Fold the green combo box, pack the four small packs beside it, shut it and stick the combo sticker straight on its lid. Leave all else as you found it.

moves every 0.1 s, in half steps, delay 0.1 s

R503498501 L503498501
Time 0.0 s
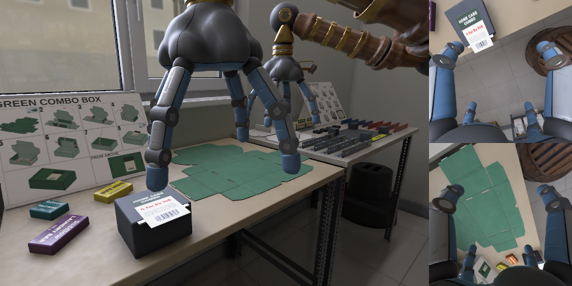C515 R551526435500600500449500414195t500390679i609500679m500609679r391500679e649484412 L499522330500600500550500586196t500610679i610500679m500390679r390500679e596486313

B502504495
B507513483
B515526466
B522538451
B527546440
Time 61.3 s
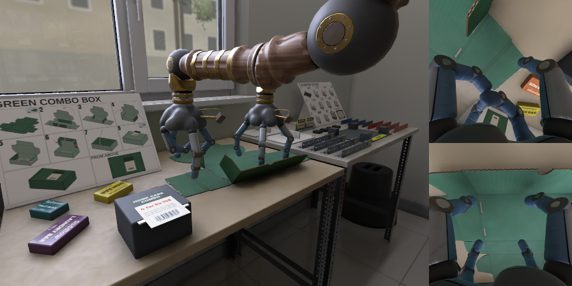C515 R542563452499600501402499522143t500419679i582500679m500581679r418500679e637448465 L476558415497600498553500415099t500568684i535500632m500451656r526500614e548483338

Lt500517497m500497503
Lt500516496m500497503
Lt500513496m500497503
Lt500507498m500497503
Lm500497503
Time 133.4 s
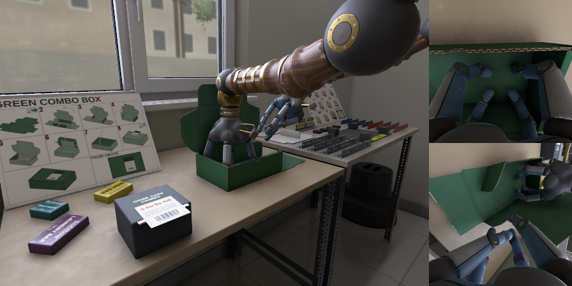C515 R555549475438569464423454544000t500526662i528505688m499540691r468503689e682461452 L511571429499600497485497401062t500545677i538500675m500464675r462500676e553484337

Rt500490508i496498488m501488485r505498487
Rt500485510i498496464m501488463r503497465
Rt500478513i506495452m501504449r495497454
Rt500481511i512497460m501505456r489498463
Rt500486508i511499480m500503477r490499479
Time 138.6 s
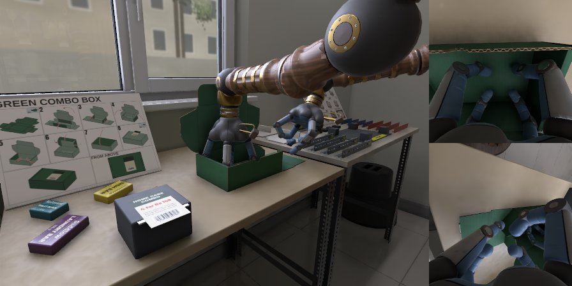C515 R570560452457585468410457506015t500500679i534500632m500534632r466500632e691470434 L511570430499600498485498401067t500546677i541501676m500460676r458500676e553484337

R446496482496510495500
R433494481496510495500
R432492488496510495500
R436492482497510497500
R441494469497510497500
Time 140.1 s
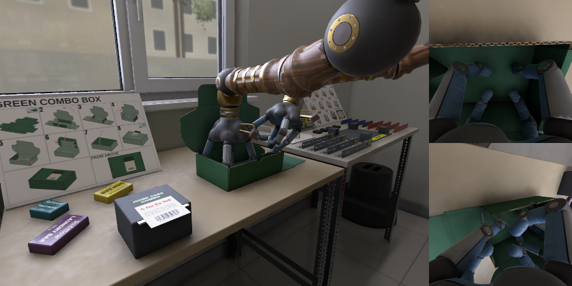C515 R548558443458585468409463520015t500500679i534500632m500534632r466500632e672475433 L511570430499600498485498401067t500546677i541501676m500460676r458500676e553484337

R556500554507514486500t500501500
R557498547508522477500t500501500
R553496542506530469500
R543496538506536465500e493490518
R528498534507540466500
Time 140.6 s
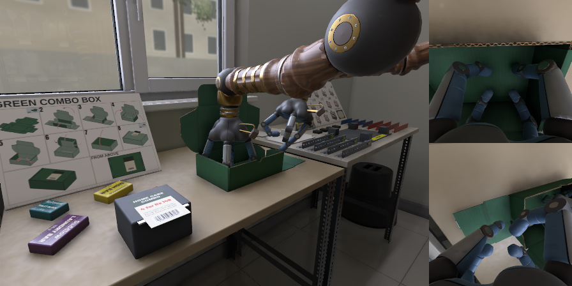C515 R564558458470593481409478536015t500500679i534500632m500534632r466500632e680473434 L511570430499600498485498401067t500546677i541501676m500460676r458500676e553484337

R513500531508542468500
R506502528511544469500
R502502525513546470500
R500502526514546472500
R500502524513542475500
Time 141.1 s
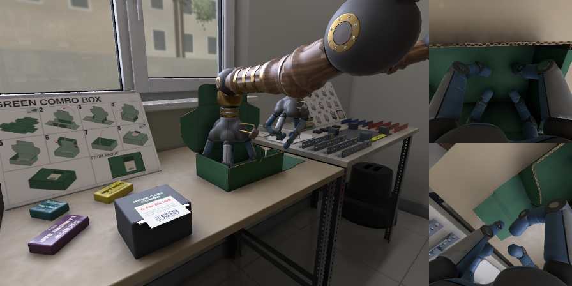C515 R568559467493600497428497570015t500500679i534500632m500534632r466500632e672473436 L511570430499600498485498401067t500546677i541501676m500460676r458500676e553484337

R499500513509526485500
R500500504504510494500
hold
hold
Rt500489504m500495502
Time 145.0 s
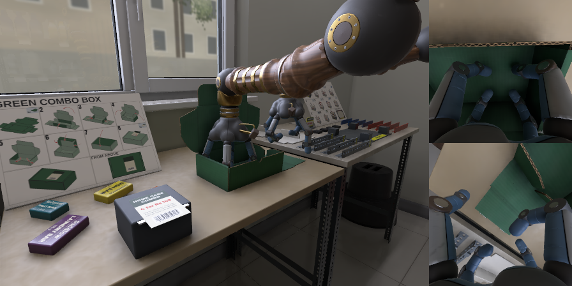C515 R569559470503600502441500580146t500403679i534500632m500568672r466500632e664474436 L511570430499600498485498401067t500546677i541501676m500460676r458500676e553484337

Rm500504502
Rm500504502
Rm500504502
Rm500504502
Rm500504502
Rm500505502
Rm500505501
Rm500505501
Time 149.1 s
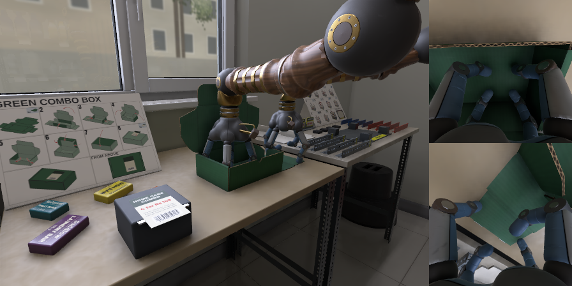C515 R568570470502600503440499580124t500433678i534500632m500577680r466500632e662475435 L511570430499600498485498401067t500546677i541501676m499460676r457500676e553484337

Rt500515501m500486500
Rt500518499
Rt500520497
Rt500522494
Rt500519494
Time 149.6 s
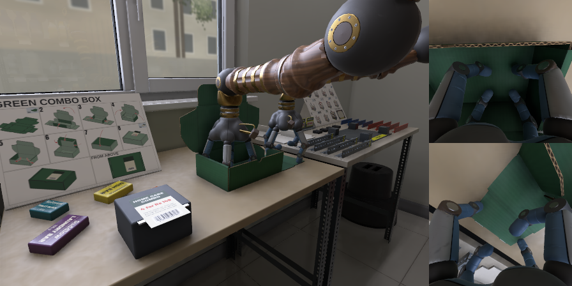C515 R568570470503600502440500580123t500436681i534500632m500579680r466500632e662474436 L511570430499600498485498401067t500546677i541501676m499460676r457500676e553484337

hold
hold
hold
R496488500
R493472499
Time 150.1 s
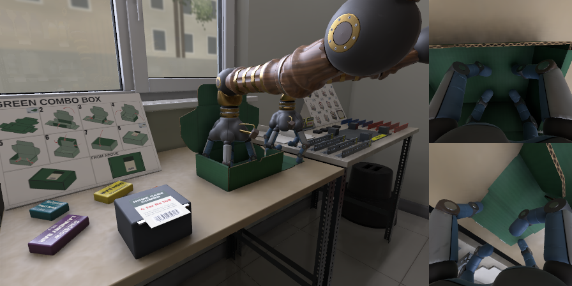C515 R569570470502600503439499580124t500437679i534500632m500580680r466500632e662474435 L511570430499600498485498401067t500546677i541501676m499460676r457500676e553484337

R489458496
R487450490
R481446486496502502500e498492512
R478446484493502505500e498492512
R472448481491502508500
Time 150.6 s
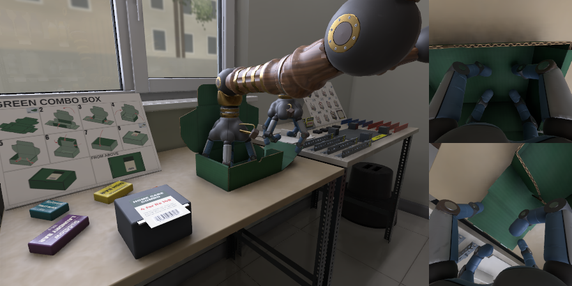C515 R566558468501600502439499579123t500437679i534500632m499580680r466500632e663474436 L511570430499600499485498401067t500546677i541501676m499460676r457500676e553484337

R469452479489502509500
R466456476488500512500
R466462476488502512500
R476478484491502508500
R492494491496500502500t500490502
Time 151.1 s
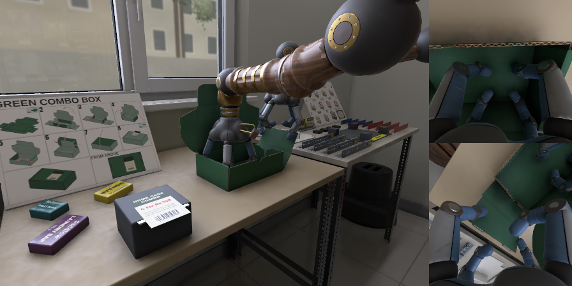C515 R558547463491599494440499580104t500452676i534500632m498575681r466500632e664474436 L511570430499600498485498401067t500546677i541501676m499460676r457500676e553484337

R508510499500500496500m501487499
R514516503502500495500
Rm501487499
Rm501487499 Lm500493503
Rt500499500m500486499
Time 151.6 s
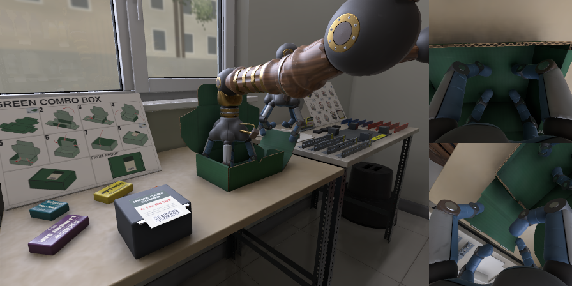C515 R559548464492600496440499580115t500439679i534500632m497573680r466500632e664474436 L511570430499600498485498401067t500546677i541501676m500460676r457500676e553484336

R499500498500500500500 L499500498500500500500
hold
Rm500493499 Lr498500501
Rm500497500
hold
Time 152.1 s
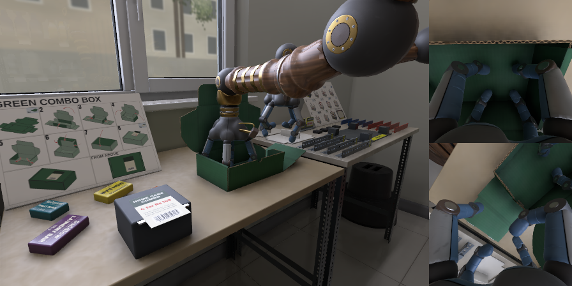C515 R559549464492600496440499580102t500438679i534500632m497560679r466500632e664474435 L511570430500600498484498401072t500548678i545501678m500457677r454500678e553484336

L500508496t500501501i504500501m500494502r497501501
R505500496501500497500 L502520495502500499500i505500501m500493502
R510504498502498495500 L501530493504500498500i505499502m500492503r496501502
R516514506503498492500 L501532493i506499502m499491503
R516522513505500491500 Li507499502m499490503r495501502
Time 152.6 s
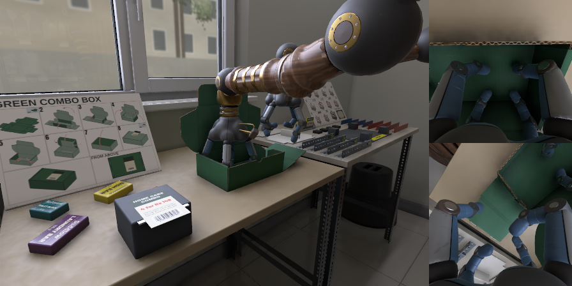C515 R561549464495600497440500580101t500438679i534500632m497559680r466500632e664474436 L511570430500600499484499401073t500548678i545500677m500456677r454499678e553484336

R508514509 Li507499503m499489503
Li508499503m499488503r494501502
Lm499487503
Li509499503m499486504r493501503
Rt500516505m501484483 Li510499504m499486504r492502503
Rt500541506m503475457
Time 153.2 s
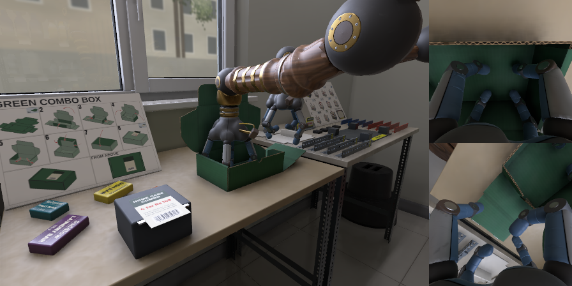C515 R563551466498600498440500580101t500438679i534500632m497559680r466500632e663474436 L511570430500600499485499401075t500549678i546501677m500454677r454500678e553484337

Rt500556499 L501532493502500499500t500501502i511498504m499486504r491501503
Rt500542495m502495477
Rt500521495 Li511498503r491501503
Rt500508497m500501495 Lt500500501i511498503r491501503
Rt500504498m500500495 Li511498503m498490503
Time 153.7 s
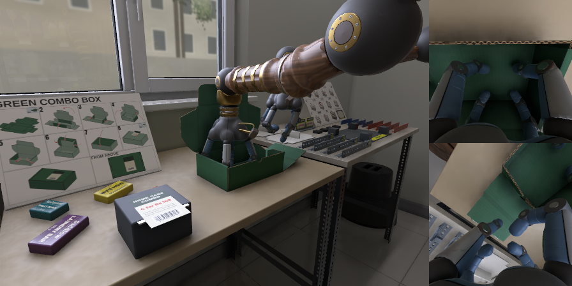C515 R563551466498600498440500580019t500496680i534500632m500534637r466500632e663474436 L511570430500600500485500401080t500549679i548500679m501450679r452501679e553484336

L502536490
Lm498493503r492500502
Lm498495503r492499502
Lt500499500m498496502
R503500497503496503500e514498503 L502536490m498497502
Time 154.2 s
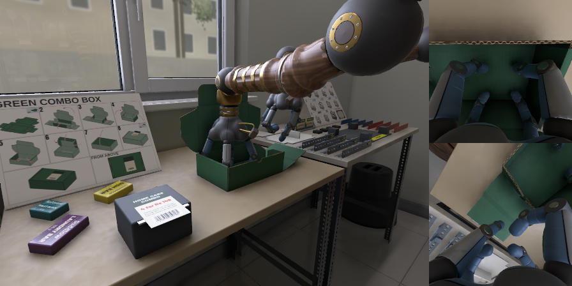C515 R563551466498600498440500580015t500500679i534500632m500534632r466500632e663474436 L511570430500600501485501401084t500550679i550500679m500446680r450501679e553484336

R514500487508488509500e548494505 Lm498498502
R524500481513482516500e576486511 Li507498502m498499502r494498502
R530500478515478520500e587474519 Lt500498500m498500502
R535498474516474521500e599462527 Lm498501502r495498502
R540498467517470525500e607462515 Lm498502501r496498501
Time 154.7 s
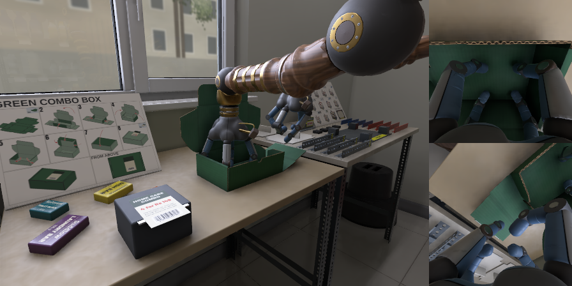C515 R568551462485598508430483569015t500500679i534500632m500534632r466500632e678471439 L511570430500600501484501401084t500550679i550500679m500447680r449501679e553484336

R545502463518468527500e612464497 Lt500497500i506498502m498502501r497498501
R547508462520464531500e613458490 Lm498503501
R546518465521460533500 Lm498504501r499498501
R544530470519458533500 Li505497502m498505500
R537542475515460530500 Lt500496500m498506500r500498501
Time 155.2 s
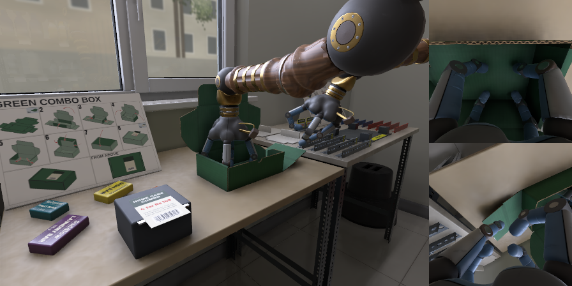C515 R580553453454587517421451537015t500500679i534500632m500534632r466500632e707460438 L511570430500600501484501401084t500550679i550500679m500447680r448500680e553484336

R531550482512462528500 Lr501498501
R522552490510470524500 Lt500496499m498507499r501498500
R510554502506482515500 Lt500495499i504497501m498508499r502498500
R497548508502490506500 Lm498509499r503498500
R486534517501496502500 Li503497502
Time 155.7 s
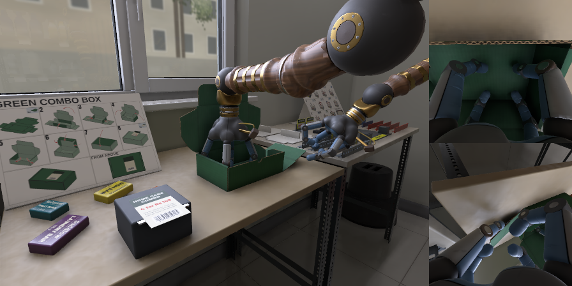C515 R585567449434575510426433511015t500500679i534500632m500534632r466500632e717454437 L511570430500600501484501401080t500549679i551500679m500449679r448500679e553484336

R480520524 Lm499507499r504499500
R479506527 Lm499505499
R480494524 Li502497502r505499500
R484480518 Li501498502m500501500
R485468506 Lt500499500m501497500r506499501
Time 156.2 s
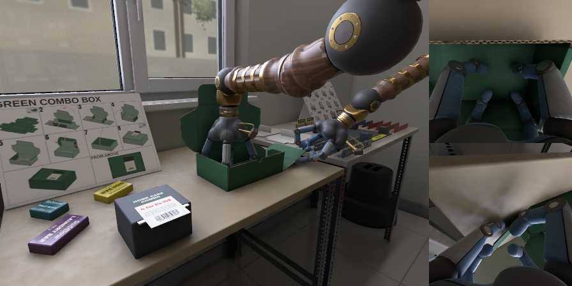C515 R581569455434574509427433510015t500500679i534500632m500534632r466500632e710455443 L511570430500600500485500401071t500547679i551500678m499456678r448499678e553484336

R485456496 Li500498503m501496501
R482448488 Lm501495501r507499501
R478446484 Lt500500499i499498503r507500501
R471448478 Lt500501500i498498502m501497500r508499500
R466452471 Lt500502500i498497502m501497500
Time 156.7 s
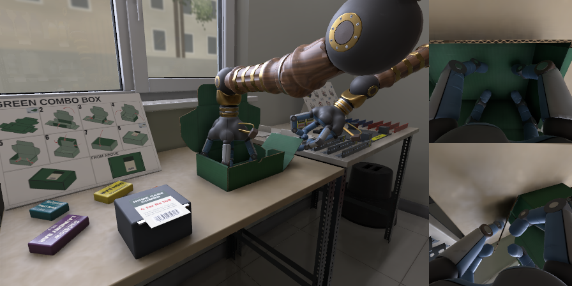C515 R576556453434574509426433510016t500499679i534500632m500534632r466500632e712451445 L511570430500600501484501401075t500547678i551500679m500452679r449500679e553484336

R462458468 Lt500502501m500499500
R457464466 Li497497502r509499500
R454470463t500502499 Li496497502m500501500
R450478460 Lr510499500
R460484467
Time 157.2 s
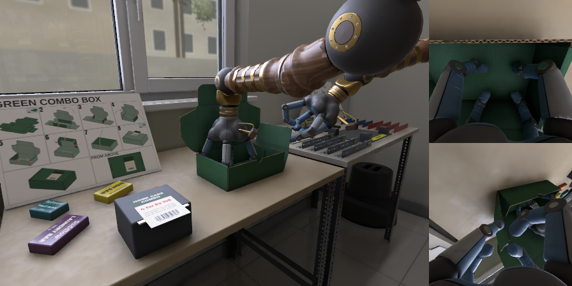C515 R565546445434574509426433510016t500499679i534500632m500534632r466500632e708455444 L511570430500600501484501401078t500548679i551500679m500451679r449500679e553484336

R479492483t500502499 Li495497502r511499500
Lt500501500
Li494496501
Li493496501r511498499
R506496498499500498500t500501500 Lr512498499
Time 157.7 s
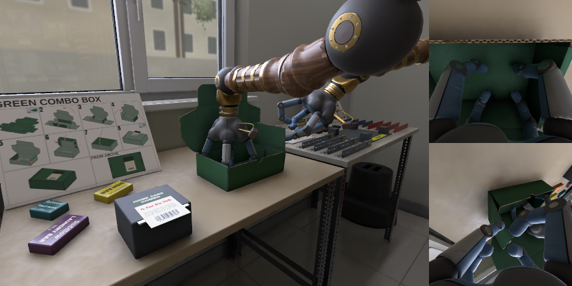C515 R561545442434574509426433510014t500500678i534500632m500534632r466500632e705458442 L511570430500600501484501401079t500549679i551501679m500451679r449500680e553484336

R523490492497504493500 L504536489501500497500
R541480500494506487500 L502534490503500497500i493496501r509499499
R553470523492510477500t500499500 L505534491505498496500t500499500r505499499
R557468547489512470500t500499500 L505532491507498495500i494496500r502499500
R556472565488508466500 L503532492508500494500t500500501r499500501
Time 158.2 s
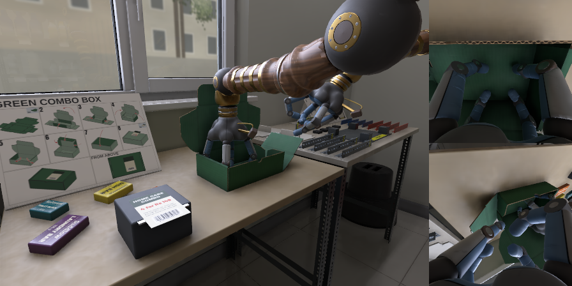C515 R572540444444582509420443518014t500501678i534500632m500534632r466500632e709453446 L511570430503600501485501401077t500548678i548500680m500451679r460499677e553484337

R549478579489500464500 L504532494508500494500r497500501
R539486590488492462500 L504530494509500492500t500501502i498498499r495500502
R530492596486488462500 L506530493513500490500i499499499r493500502
R526494600487486464500 L507530495515502489500t500501502i503502499r491500503
R518494582489488470500 L508530494514502487500t500501502i504503500r490500503
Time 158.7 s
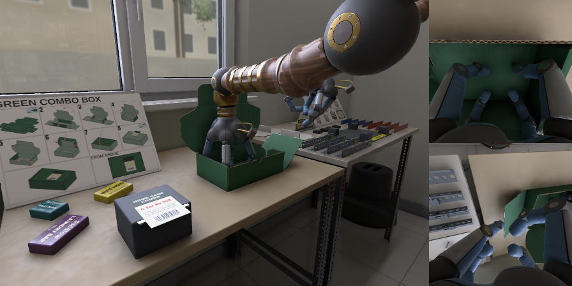C515 R585537467474596497405475519015t500500679i534500632m500534632r466500632e700430471 L511570430505600502486502401078t500548678i544497679m500451679r459499677e552484336

R507494541 Li504502500r489500503
Lt500501502r488500503
R502500499 Li501501500r486500503
Lr486500503
Rt500496502i501500504m500501503r499500503 L506532493t500501502r486500503
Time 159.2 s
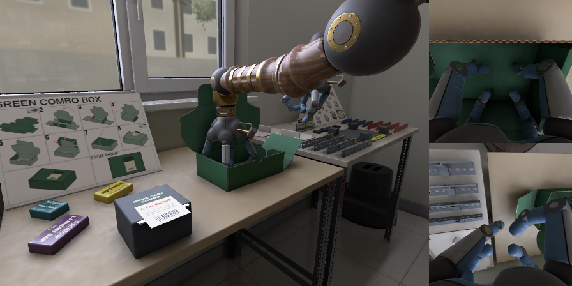C515 R587536475484598493402485516015t500500679i534500632m500534632r466500632e692421478 L511569431506600503485503401078t500549678i548500679m500451679r455500678e552484336

Rt500478508i510500522m500510522r490500522
Rt500438512i537500543m500537543r464500543 Lt500500503r487499504
Rt500414503i564500540m500564540r437500540
Rt500420491i561500521m500561521r439500521
Lt500501502r488500503
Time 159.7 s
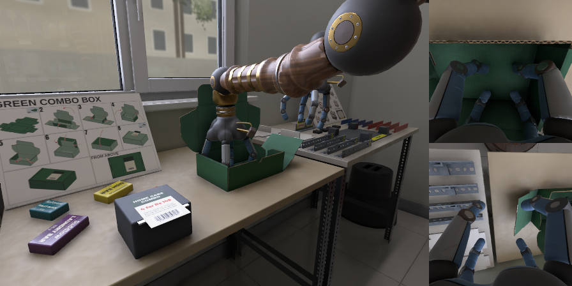C515 R587536475484598493402485516141t500423689i584500680m500584680r416500679e692421479 L511569430506600503485504401078t500548679i548500679m500451679r451500678e552484336

Rt500480493i515500499m500515499r484500499
Rt500493497i505500499m500505499
hold
hold
Lt500502501
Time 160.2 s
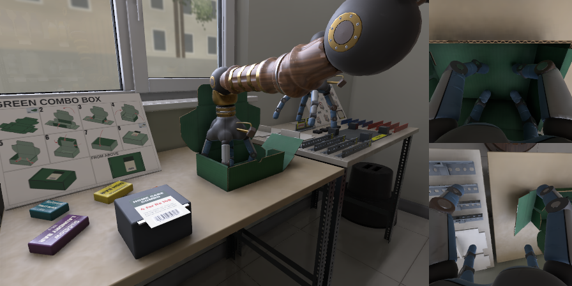C515 R587536475484598493402485516195t500390679i609500679m500609679r390500679e692421479 L511569430506600503485504401078t500548679i548500679m500451679r451500678e552484336

Rt500503500i495500501m500497500r501500499
Rt500523507i485500505m500485505r515500505 Lr488500504
Rt500523507i485500505m500485505r515500505
Rt500524506i485500504m500485504r515500504
Rt500526503i484500503m500484503r516500503 Lr488499504
Rt500531499i484500503m500484503r516500503 Lt500500501
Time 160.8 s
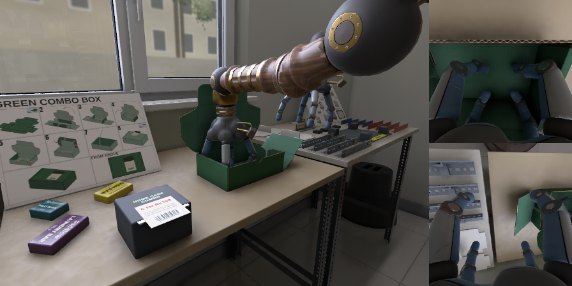C515 R587536475484598493402485516160t500414686i594500684m500594684r405500684e692421479 L511569431506600503485504401079t500549679i548500679m500451679r451501678e552484336

Rt500531497i484500502m500486502r516501502 Lr488498504
Rt500530493i484500501m500490500r516501501
Rt500529490i484500500r516500500
Rt500528488i484500500m500495499r516500500
Rt500524488i485500499m500495499r516500499 Lr488498504
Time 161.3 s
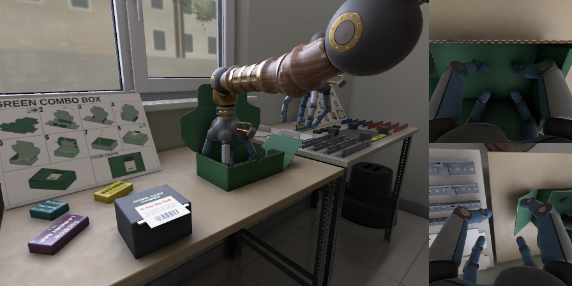C515 R587536475484598493402485516091t500464680i569500687m500574686r430500687e692421479 L511569431506600504485504401079t500549679i548500679m500451679r451501679e553484336

Rt500519490i485500498m500495499r515500498 Lt500500501
Rt500516492i487500498m500495499r515500498
R497508497497502499500t500515492i490500497m500495498r515500497 Lr488497504
R497528497494508501500t500514492i492500498m500495499r515500497
R497542497493512503500t500516485i494500498m500495499r515500496
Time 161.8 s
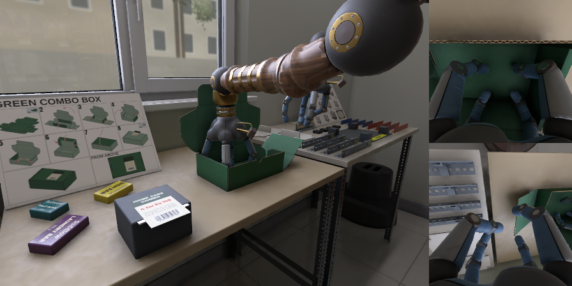C515 R587537475484598492403485517049t500498664i547500684m500567684r454500684e691421478 L511569431506600504485504401078t500549679i548500679m500451679r451501679e553484335

R497548497493512503500t500517482i495500497m500495498r512500496 Lt500499501r487497504
R495546498492512501500t500516483
R494546496492512501500t500514483i496500497m500496498
R492542492493510503500t500512482m500496498
R489536490493508505500t500511483m500496498e494526487
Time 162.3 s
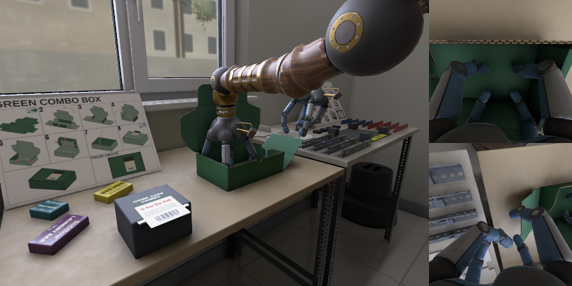C515 R586549474481597486405485529016t500524639i539500680m500560681r470500679e690431474 L511569431505600504485504401078t500549679i548500679m500451679r451500679e553484335

R484524487492506508500m500497498
R476506484491502510500
R471488482492500512500
R464478478493500509500i505505502
R457474477496502506500i509509504m501502501
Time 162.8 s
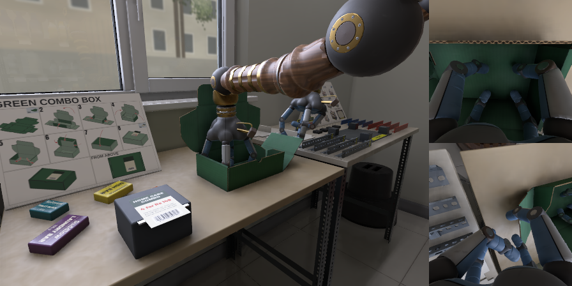C515 R582553471473594480408481534000t500535622i533496677m500554678r470500679e690436470 L511569431505600504485504401078t500549679i548500679m500451679r451500679e553484335

R450474474499502503500i511510504m501503502
R445478474i512510503m500502501e465500511
R441484473i506509501m499500500e457500512
R441484473i499501499m500499499e454504509
R442490471502500499500i490492497e452508505 Lr487497505
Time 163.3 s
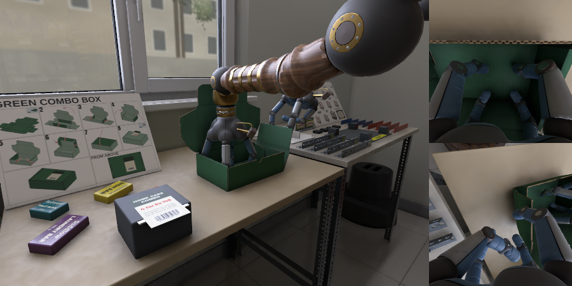C515 R569546465470593478409479535002t500535622i545508681m500556680r470500679e684437472 L511569431505600504485504401078t500549679i548500679m500451679r451500679e553484335

R442496471503500497500i486490496e443508505 Lr486497505
R440502472504500494500i486490495e434508504
R440510472508500492500t500500501i489491496e427510503
R443518470510500489500t500499500i497496499e421510499
R450526469512500486500i506503503e418510496
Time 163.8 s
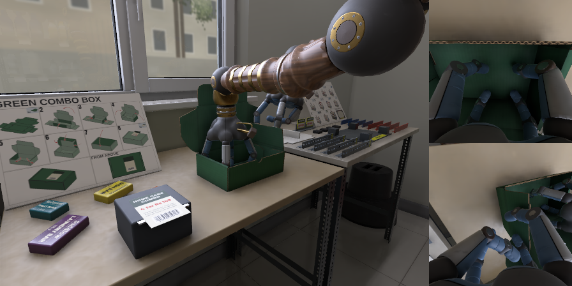C515 R553546457474595481408482534000t500535622i529494676m500554679r470500679e667439474 L511569431505600504485505401078t500549679i548500679m500451679r452500679e553484335

R460538474513500484500i509506504m501504502e414510492
R470548476516500478500i508506503m502507503
R479552483523500468500i505504501m503509502 Lr486497504
R486548488523498468500i508505502m503510502
R491532495518494477500t500501501i510505503m500501500
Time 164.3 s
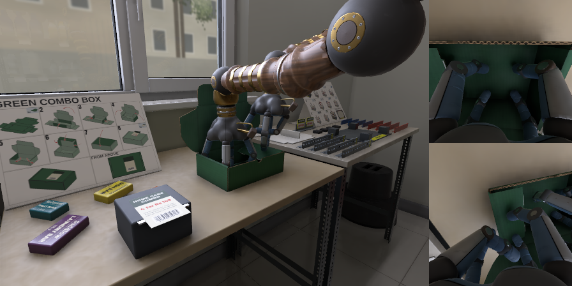C515 R544556452493600494406495532003t500534622i535500678m501557680r470500679e642441471 L511569431505600504485505401078t500549679i548500679m500451679r452500679e553484335

R497520499513488486500t500501500i509502502m499496499
R501516502510484487500i504498502m498494499 Lr485497504
R503516501508482488500i497493500m497491498
R502512499507478486500i490490498m496490498
R501510502505474487500i486490496m499497499e457486492 Lt500500501
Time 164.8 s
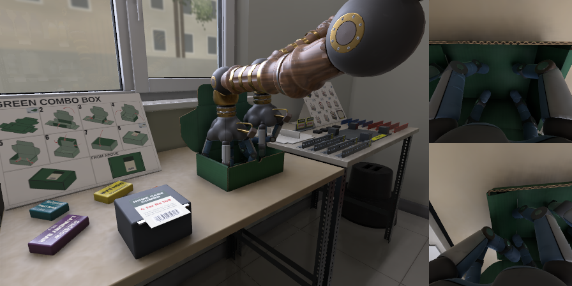C515 R544562451508600506403507521000t500535622i544503681m500555679r470500679e626441467 L511569431505600504485505401078t500549679i548500679m500451679r452500679e553484335

R501508502504472489500i486491495m501502500
R503508503502472490500t500500501i487494495m502504501
R509508505500470491500t500499500i488497495 Lr485497503
R510508509499468492500i489497496r503503499
R512508512499464492500i490495496m500501500r505506497
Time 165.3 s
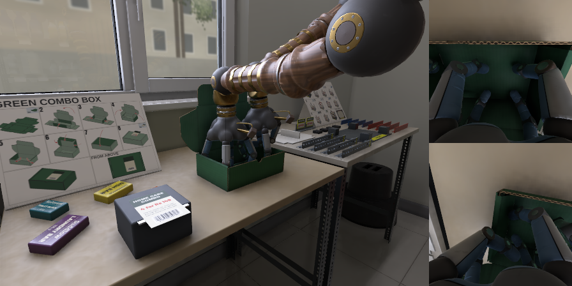C515 R544564451515598511401516496000t500535622i536501678m500553679r468497680e618438465 L511569430505600504486505401078t500548679i548500679m500451679r452500679e553484335

R512508512499462492500i491490497r507509496e486486504
R510508513499462492500i491490498r509510496e484486503 Lt500501501
R509506511500462489500i491490499r510510496e480488498 Lr485498504
R508504509501460487500e473488494
R507504506502464488500e473490492 Lr485498504
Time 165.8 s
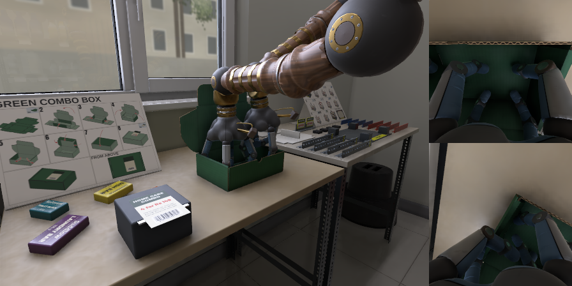C515 R546564453517598512408520466001t500534622i537519677m500554679r471496678e615435466 L511569431505600504486504401077t500548679i548500679m500451679r451500678e553484335

R503506503502478490500
R502506499i503490502r495510503 Lt500501501
Ri505490502r491510504
Ri507490502r489510504
Ri508490503m500494502r489510504
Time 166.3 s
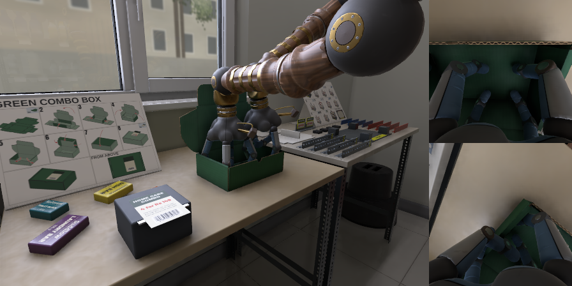C515 R547564454520597515414525455001t500534622i536517677m500554679r472495678e613433466 L511569431505600504486504401078t500549679i548500679m500451679r451500679e553484335

Rt500500501i510490503 Lt500501502
Rt500501500i511490505m500494502r493510502
Rm500494501r498510499
Rt500500499i506490504m500494501r503510497
Ri502490503m500494502r505510497
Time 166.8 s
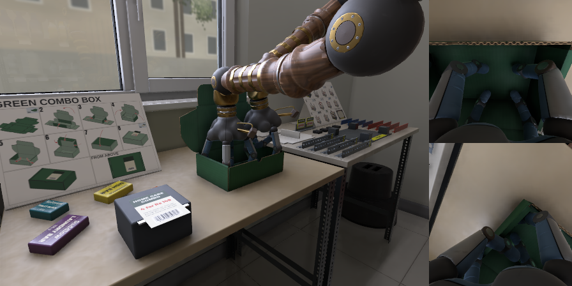C515 R547564454520597515415525454000t500535622i541517678m500548681r466495680e613433466 L511569431505600504486504401077t500548679i548500679m500451679r451500679e553484335

Ri499490502m500494501r507510497 Lt500502501
hold
hold
Lt500502502
hold
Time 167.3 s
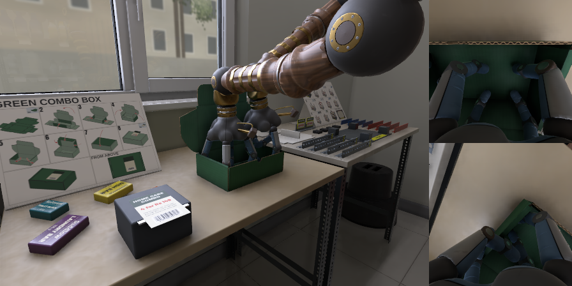C515 R547564454521597514414525455000t500534621i541517679m500540683r471495677e613433466 L511569431505600504486504401078t500549679i548500679m500451679r451500679e553484335

hold
R500502496501490497500
R500502496502488495500 L506534493t500503502r485498505
R501502497503490492500
R501500497503492492500
R501502497505490491500
